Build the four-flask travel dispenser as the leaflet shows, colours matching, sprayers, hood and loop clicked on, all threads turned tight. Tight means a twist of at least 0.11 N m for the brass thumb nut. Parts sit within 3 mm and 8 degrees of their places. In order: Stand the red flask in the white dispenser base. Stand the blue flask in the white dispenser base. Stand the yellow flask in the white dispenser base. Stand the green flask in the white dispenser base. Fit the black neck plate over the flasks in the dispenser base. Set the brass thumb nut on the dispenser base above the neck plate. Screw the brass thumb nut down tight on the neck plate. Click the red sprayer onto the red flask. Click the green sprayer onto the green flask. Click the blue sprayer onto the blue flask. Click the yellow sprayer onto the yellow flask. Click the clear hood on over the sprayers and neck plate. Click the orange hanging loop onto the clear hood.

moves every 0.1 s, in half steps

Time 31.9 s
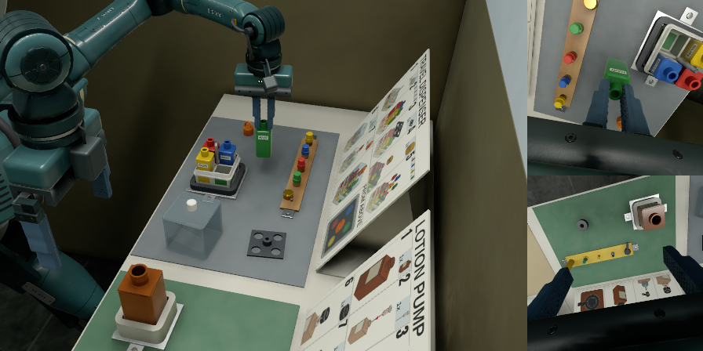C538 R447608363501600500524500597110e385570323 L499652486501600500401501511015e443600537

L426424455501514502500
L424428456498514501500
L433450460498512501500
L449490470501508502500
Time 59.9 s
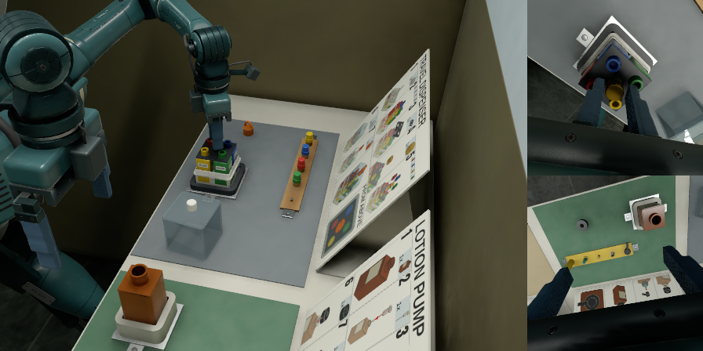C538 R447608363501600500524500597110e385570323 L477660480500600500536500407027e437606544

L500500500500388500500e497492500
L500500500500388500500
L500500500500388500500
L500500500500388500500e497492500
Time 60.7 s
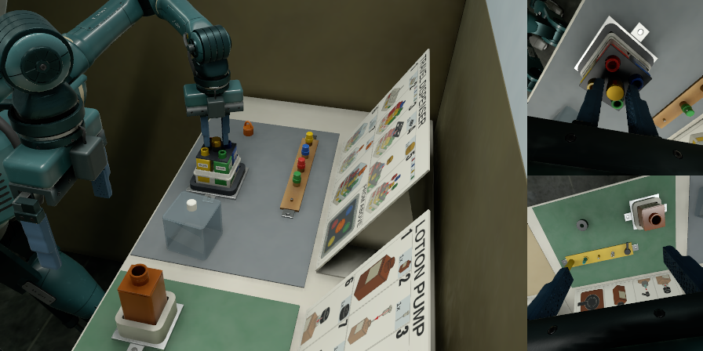C538 R447608363501600500524500597110e385570323 L477660481500600500598500521027e436604544

L500500500
L500500500500500500488
hold
hold
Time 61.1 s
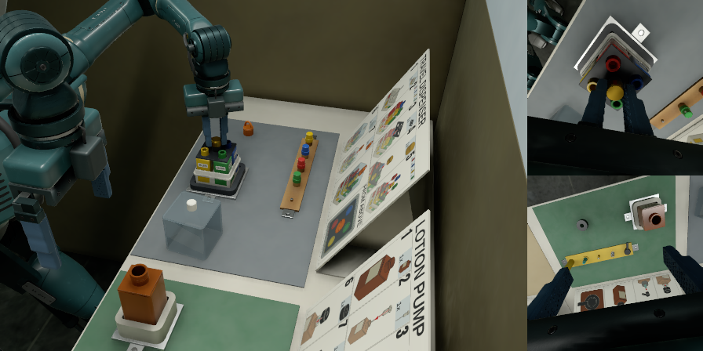C538 R447608363501600500524500597110e385570323 L477660481500600500597500522020e436604544

hold
L500500500500508500500
L500500500500546500500e499494498
L500500500500588500500
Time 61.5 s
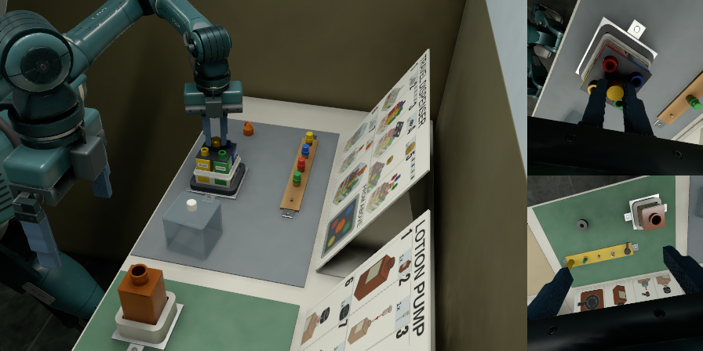C538 R447608363501600500524500597110e385570323 L477660481500600500600500500020e436604544

L500500500500608500500
L500500500500610500500
L500500500500612500500
L500500500500612500500e500502500
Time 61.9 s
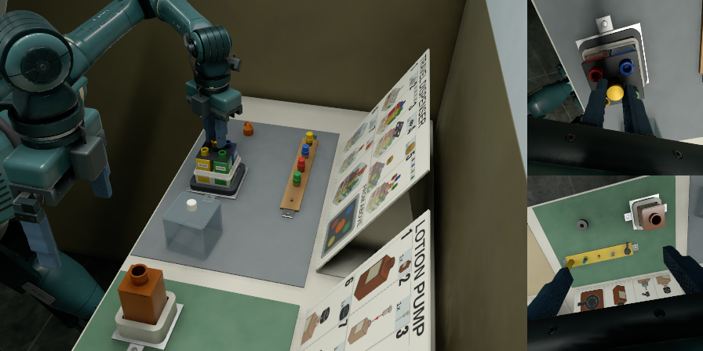C538 R447608363501600500524500597110e385570323 L477660481500600500568500427020e437606545

L500500500500610500500
L500500500500612500500
L500500500500612500500
L500500500500612500500e501504502
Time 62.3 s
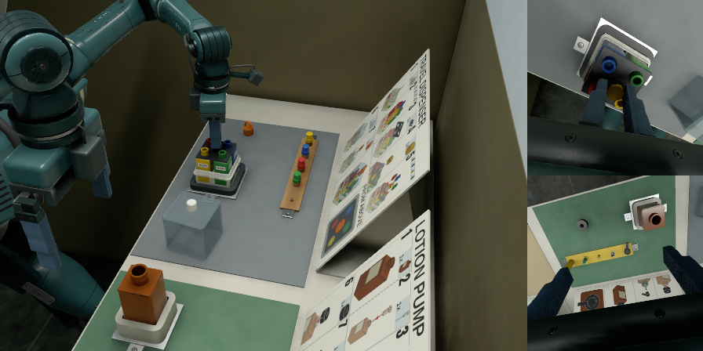C538 R447608363501600500524500597110e385570324 L477660481500600500494500400020e437607545

L500500500500612500500
L500500500500612500500
L500500500500610500500e500502500
L500500497500610500500
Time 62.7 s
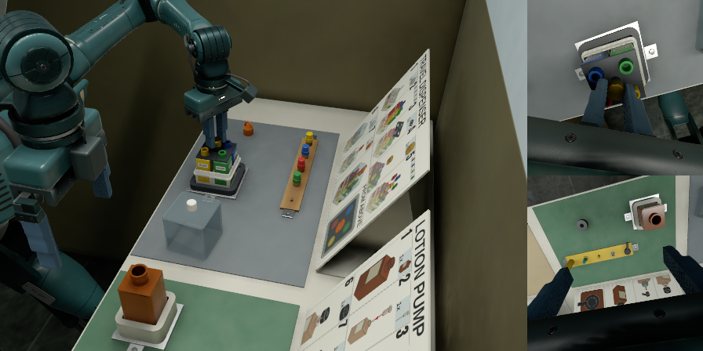C538 R447608363501600500524500597110e385570323 L477660481500600500423500436020e437608545

L500500497500612500500
L500500500500614500500
L500502500500612500500e500506503
L500500500500612500500
